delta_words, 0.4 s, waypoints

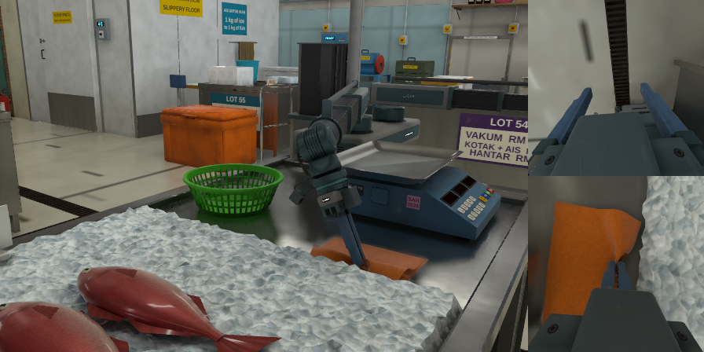R 186 391 838, 34 89 -32, -56 -8 -82, 3. L 1127 418 1549, 0 100 0, -58 0 -81, 80. Camera 1168, 0 26 97, 100 -1 0

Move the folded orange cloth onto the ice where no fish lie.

R left 3 up 28 near 5 tipnear 21 tipleft 14 open 2 L right 0 tipaway 0
